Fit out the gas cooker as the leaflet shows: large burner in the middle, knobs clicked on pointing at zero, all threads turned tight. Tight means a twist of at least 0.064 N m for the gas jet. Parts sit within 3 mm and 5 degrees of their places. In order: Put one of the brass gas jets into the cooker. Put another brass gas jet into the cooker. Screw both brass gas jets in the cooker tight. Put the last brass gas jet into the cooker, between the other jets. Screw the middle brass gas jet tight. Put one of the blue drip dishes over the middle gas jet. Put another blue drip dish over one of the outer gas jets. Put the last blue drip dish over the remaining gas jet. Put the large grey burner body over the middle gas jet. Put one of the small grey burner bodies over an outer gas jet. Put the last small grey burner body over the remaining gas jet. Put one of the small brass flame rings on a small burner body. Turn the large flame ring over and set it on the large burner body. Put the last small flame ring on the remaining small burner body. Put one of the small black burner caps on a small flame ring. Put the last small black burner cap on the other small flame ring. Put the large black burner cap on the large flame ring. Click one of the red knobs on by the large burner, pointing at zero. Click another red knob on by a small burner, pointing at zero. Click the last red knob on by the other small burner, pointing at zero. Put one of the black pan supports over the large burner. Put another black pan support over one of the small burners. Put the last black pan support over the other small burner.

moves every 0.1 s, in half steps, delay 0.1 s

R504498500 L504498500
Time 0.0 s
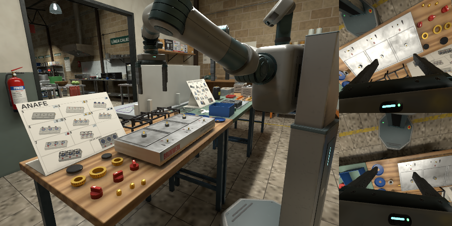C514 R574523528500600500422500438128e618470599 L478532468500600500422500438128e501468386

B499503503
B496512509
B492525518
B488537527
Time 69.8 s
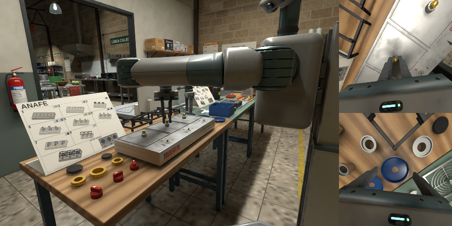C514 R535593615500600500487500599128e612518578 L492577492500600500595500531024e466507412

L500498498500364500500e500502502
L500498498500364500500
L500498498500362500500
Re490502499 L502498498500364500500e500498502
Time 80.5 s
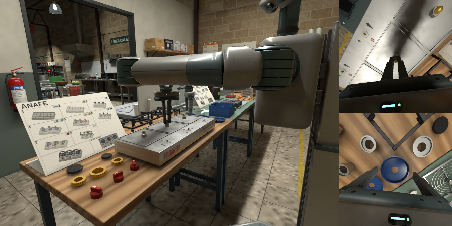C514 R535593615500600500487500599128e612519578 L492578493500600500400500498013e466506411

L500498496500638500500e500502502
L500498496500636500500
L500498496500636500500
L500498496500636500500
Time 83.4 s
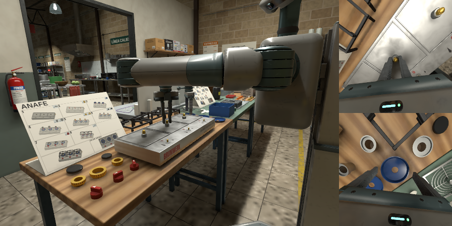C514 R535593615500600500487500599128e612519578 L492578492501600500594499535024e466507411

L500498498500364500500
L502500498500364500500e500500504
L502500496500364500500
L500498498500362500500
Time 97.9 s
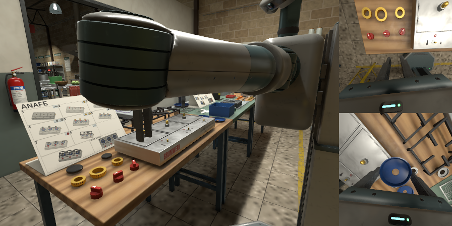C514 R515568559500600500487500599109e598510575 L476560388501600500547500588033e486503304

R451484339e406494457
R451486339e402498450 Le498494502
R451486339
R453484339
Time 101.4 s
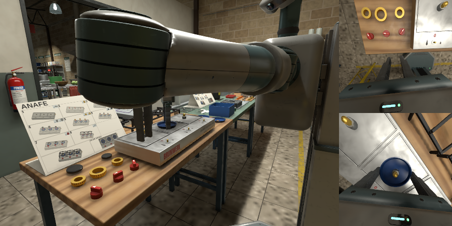C514 R493582493500600500487500599109e557519547 L477560389501600500548500588033e486503305

hold
hold
hold
R504492502
R504470502
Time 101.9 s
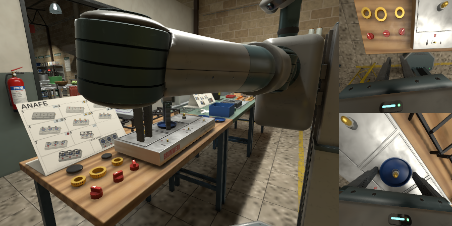C514 R492582492500600500487500599128e557519547 L477560388501600500548500588033e486503305

R504442504
R511410515
R523396534
R543408567
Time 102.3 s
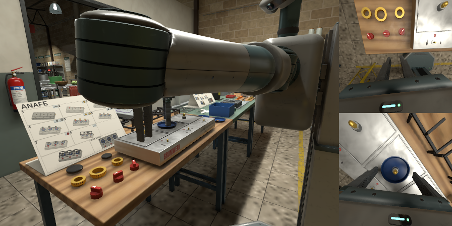C514 R493572494500600500487500599128e559511550 L476560388501600500548500588033e486503305

R564438597 L504498502
R578474620
R587498632
R589514635
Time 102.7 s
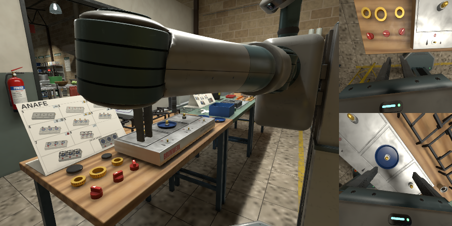C514 R504562511500600500487500599128e575508563 L477560389501600500548500588033e486503305

R589520635
R589524635
R589526637
R589526637e628508548
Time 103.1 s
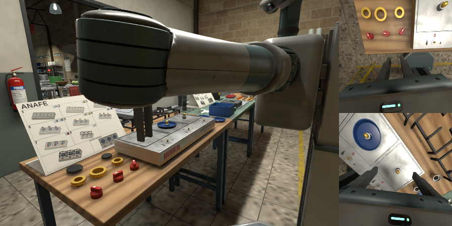C514 R520566534500600500487500599128e598511574 L477560389501600500548500588033e486503305

R589526637
R589524637
R587524638502500500500
R587524638
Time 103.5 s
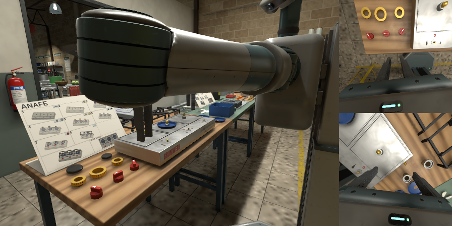C514 R536570558500600499487501599128e620512580 L477560389501600500548500588033e486503305

R587526636
R587530632
R582536626
R570558605e562510499
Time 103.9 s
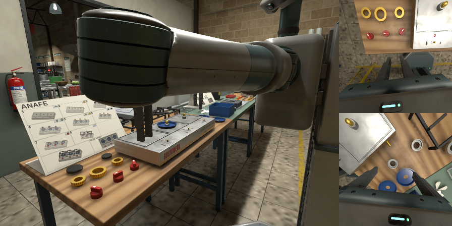C514 R549575578500600500487500599128e634514581 L477560389501600500548500588033e486503305

R552578580
R532584546
R516574521
R504546506
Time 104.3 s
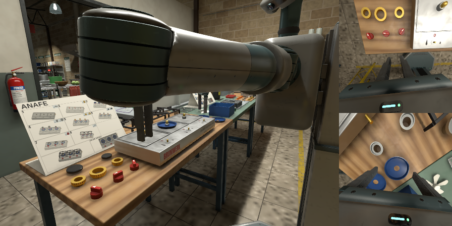C514 R560587594500600499487501599128e644516580 L477560389501600500548500588033e486503305

hold
R500504498
hold
hold
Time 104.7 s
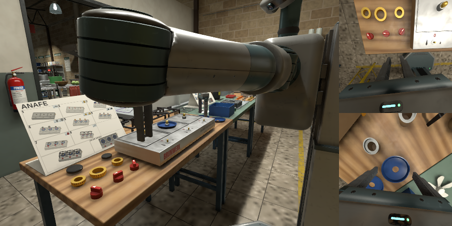C514 R560593594500600500487500599128e644519580 L477560389501600500548500588033e486503305

hold
hold
R500498498
R500498496
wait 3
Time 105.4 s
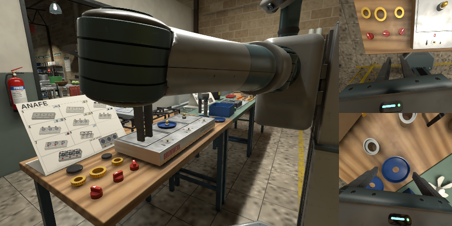C514 R560593594500600500487500599128e644519580 L477560389501600500548500588033e486503305

R502510500
R502524500
R502534502
R502532502
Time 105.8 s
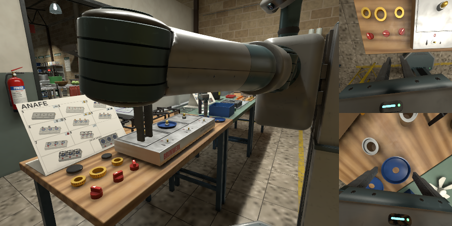C514 R560596594500600500487500599128e644520580 L477560389501600500548500588033e486503305

R502522500
R502510498500500500460
R502502498500500500460
R502498498500500500460
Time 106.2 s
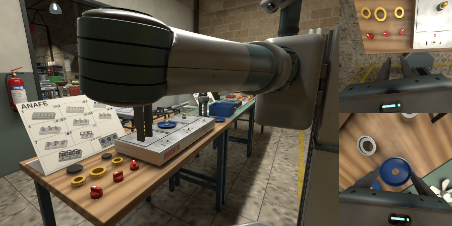C514 R560599594500600500487500599109e643521580 L477560389501600500548500588033e486503305

R502498500500500500490
R500494498500500500490
R500472498500500500490
R495442492
R486412475
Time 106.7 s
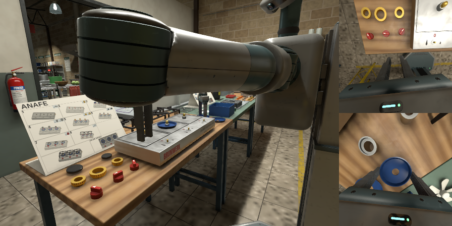C514 R560597594500600500487500599109e643521580 L477560389501600500548500588033e486503305

R472396452
R456400423
R442414400e438470503
R428434381
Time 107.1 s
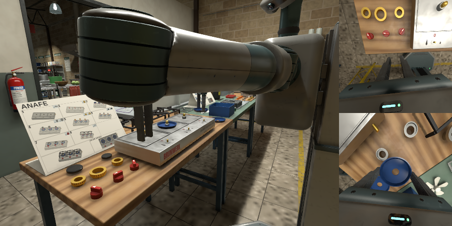C514 R553579583500600500487500599109e638515581 L477560389500600500548500588033e486503305

R422448372
R421458366
R419462364
R419462364
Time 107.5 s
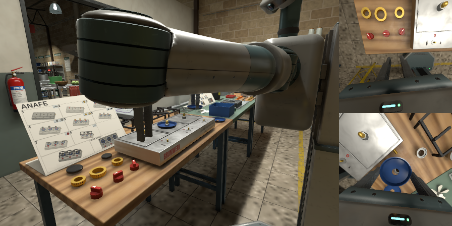C514 R538571561501600501487499599109e620512580 L477560389501600500548500588033e486503305

R419464364
R421470368e381484465
R430482379
R451508412
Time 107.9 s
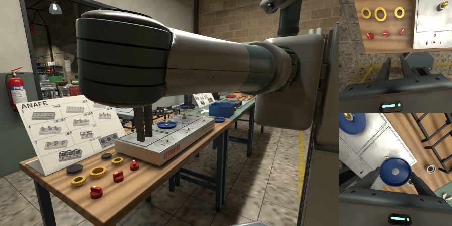C514 R523566538501600501487499599109e598510575 L477560389501600500548500588033e486503305

R472530448
R490532479
hold
hold
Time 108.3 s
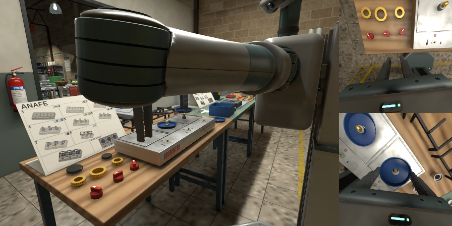C514 R519571531501600500487500599109e593512572 L477560389501600500548500588033e486503305

hold
hold
hold
hold
R504498504
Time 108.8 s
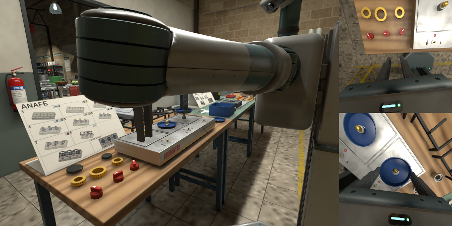C514 R519571531500600500487500599109e593513572 L477560388501600500548500588033e486503305

hold
hold
hold
R506516502
R508534501
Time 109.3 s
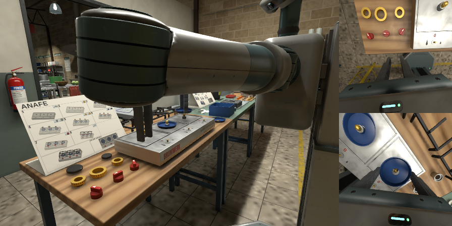C514 R519571532500600500487500599109e593513572 L477560389501600500548500588033e486503305

R508542501
R506534502
R504526502
R504522500
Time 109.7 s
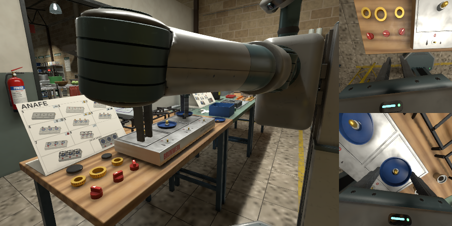C514 R520577532501600500487500599109e594517573 L477560389501600500548500588033e486503305

R502522500
R502522500
R502514502
hold
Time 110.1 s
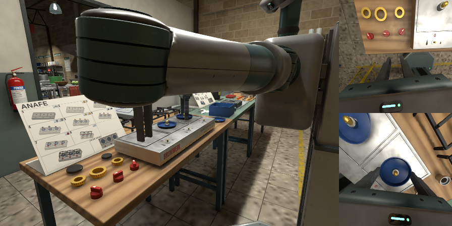C514 R520582532501600500487500599109e594519573 L477560389501600500548500588033e486503305

hold
R504500500500500500519
hold
hold
